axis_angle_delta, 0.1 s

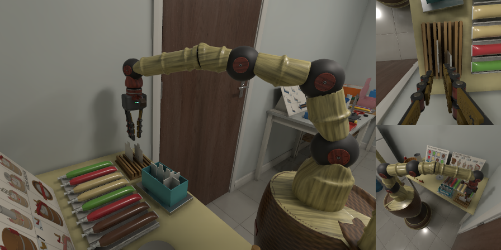R 752 -124 146, 0 0 -100, 65 76 0, 20. Base. Camera 392 662 540, 15 -92 -37, -98 -19 7

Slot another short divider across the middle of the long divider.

position: -0.1 0.0 -2.5; rotation: 0.27 0.96 0.03 0.1
base: 0.0 0.0 0.0
